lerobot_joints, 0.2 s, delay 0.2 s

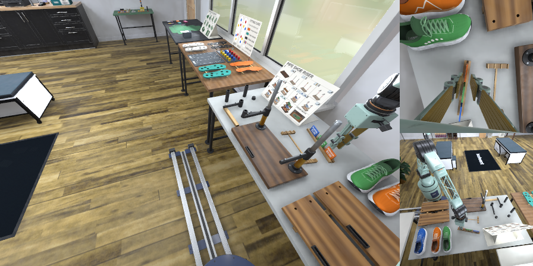R joints 2 45 92 0 42 -40, 875 -33 103, 0 0 -100, -61 79 0, 26. Torso joints 23. Base. Head 37 48. Camera 43 258 731, 53 41 -74, 61 -80 0
{"j1.pos": 2.2, "j2.pos": 45.2, "j3.pos": 92.3, "j4.pos": -0.1, "j5.pos": 42.3, "j6.pos": -39.6, "grip.pos": 15, "t1.pos": 23.2, "forward.pos": 0.0, "left.pos": 0.0, "turn_left.pos": 0.0, "pan.pos": 37.3, "tilt.pos": 47.9}

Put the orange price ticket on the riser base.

{"j1.pos": 2.0, "j2.pos": 46.8, "j3.pos": 91.9, "j4.pos": -0.7, "j5.pos": 41.4, "j6.pos": -39.0, "grip.pos": 15, "t1.pos": 23.1, "forward.pos": 0.0, "left.pos": 0.1, "turn_left.pos": 0.0, "pan.pos": 37.2, "tilt.pos": 47.9}
